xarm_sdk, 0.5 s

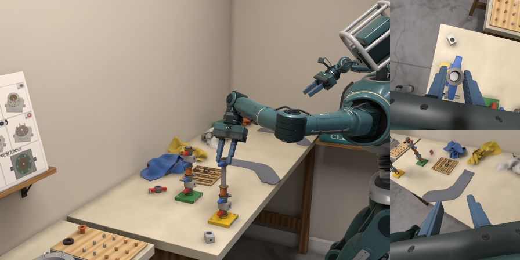R 358 -331 1147, 63 53 -57, 64 -76 -1, 43. L 465 404 1049, 2 50 -87, 100 -3 1, 29. Base. Camera -114 1796 1605, 42 -86 -29, -90 -44 0
right.set_servo_cartesian([358.2, -330.9, 1146.8, -179.4, -55.2, 39.6])
right.set_gripper_position(332)
left.set_servo_cartesian([465.3, 404.0, 1048.6, 179.5, -29.8, 88.7])
left.set_gripper_position(221)
base.move(0.0, 0.0, 0.0)

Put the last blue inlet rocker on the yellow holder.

right.set_servo_cartesian([358.1, -330.9, 1146.7, -179.4, -55.2, 39.6])
left.set_servo_cartesian([465.4, 404.1, 989.5, 179.5, -29.8, 88.7])
left.set_gripper_position(188)
base.move(0.1, 0.2, 0.0)
